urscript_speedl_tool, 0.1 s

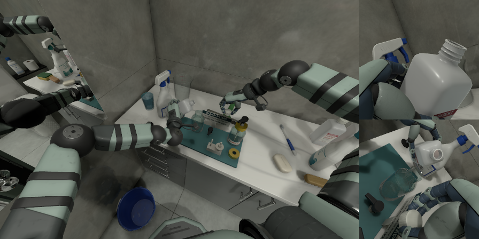R 216 426 428, 1 100 0, -89 1 46, 22, tips 13 21 104, 20 54 105, 5 56 105, -9 36 47. L 4 464 484, 30 61 73, 38 63 -68, 59, tips 14 -5 105, 17 -76 105, 3 -76 105, -11 -75 102. Base. Head -12 48. Camera 606, 0 75 67, 100 0 0

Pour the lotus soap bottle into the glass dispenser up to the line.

speedl(in_tool([0.000, 0.000, 0.000, 0.00, 0.00, 0.00]), a=5) # right
rq_move(232) # right
set_thumb([0.000, 0.000, 0.000]) # right
set_index([0.000, 0.000, 0.000]) # right
set_middle([0.000, 0.000, 0.000]) # right
set_ring([0.000, 0.000, 0.000]) # right
speedl(in_tool([0.006, 0.007, -0.012, -0.03, -0.16, 0.32]), a=5) # left
rq_move(117) # left
set_thumb([0.000, 0.000, 0.000]) # left
set_index([0.000, 0.000, 0.000]) # left
set_middle([0.000, 0.000, 0.000]) # left
set_ring([0.000, 0.000, 0.000]) # left
set_base([0.000, 0.000, 0.00])
set_head([0.00, 0.00])
